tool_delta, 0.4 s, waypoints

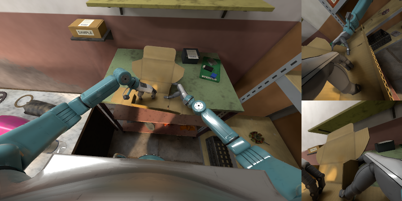R 104 511 409, -84 44 31, 21 -26 94, 79, tips 14 0 124, 21 94 126, 4 95 125. L -24 521 355, 1 100 2, -97 1 -23, 57, tips 11 -13 124, 21 -85 126, 3 -85 126. Base. Head 4 57. Camera 1339, 0 84 54, 100 0 0

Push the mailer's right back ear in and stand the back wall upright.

R498501501500497496505t479497496i504502500m500499500 L506503518499502500501t510502501i500500499m501501501 B500500500
